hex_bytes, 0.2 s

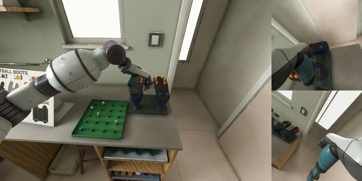R 449 45 202, 0 100 0, 5 0 100, 119, tips 21 -14 152, 30 130 154, 6 130 155. L 24 349 473, 0 100 0, -90 0 -43, 20, tips 24 -30 133, 25 -86 135, 8 -54 92. Base. Head 3 36. Camera 514, 0 59 81, 100 0 0

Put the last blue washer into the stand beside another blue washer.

8008008008008008000008008008008008008008008008007FF83B6FA800800800D58800800800800800800800800800800800800800800
